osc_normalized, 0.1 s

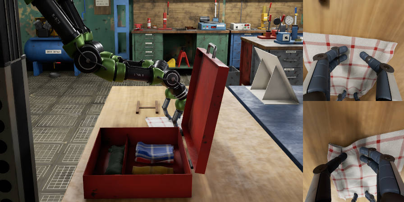R 667 -78 19, 0 0 -100, -99 -11 0, 30, tips 0 -24 146, 12 23 146, -12 23 147. L 631 116 18, 0 0 -100, 99 17 0, 30, tips 0 24 145, 12 -23 147, -12 -23 147. Base. Camera 527 -1522 545, 0 96 -27, 100 0 0

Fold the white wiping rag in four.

[-0.002, -0.001, -0.005, 0.000, 0.000, 0.000, 0.52, 0.000, 0.000, 0.000, 0.000, 0.000, 0.000, 0.000, 0.000, 0.000, -0.001, 0.000, -0.006, 0.000, 0.000, 0.000, 0.53, 0.000, 0.000, 0.000, 0.000, 0.000, 0.000, 0.000, 0.000, 0.000, 0.000, 0.000, 0.000]
